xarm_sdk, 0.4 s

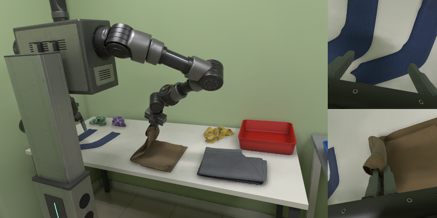R 363 -210 164, 41 34 -84, -1 -93 -38, 7. L 340 346 115, 26 0 -97, 0 -100 0, 110. Base. Camera -682 -768 636, 86 41 -30, 40 -91 -8
right.set_servo_cartesian([363.2, -210.3, 163.9, -155.8, -22.4, -10.3])
right.set_gripper_position(56)
left.set_servo_cartesian([340.1, 345.7, 114.5, 179.8, -14.8, 0.0])
left.set_gripper_position(850)
base.move(0.0, 0.0, 0.0)

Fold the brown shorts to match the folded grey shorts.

right.set_servo_cartesian([365.0, -278.6, 116.3, -146.5, -21.5, -13.8])
right.set_gripper_position(34)
left.set_servo_cartesian([340.6, 346.8, 113.9, 179.8, -14.7, 0.0])
base.move(0.1, 0.0, 0.0)
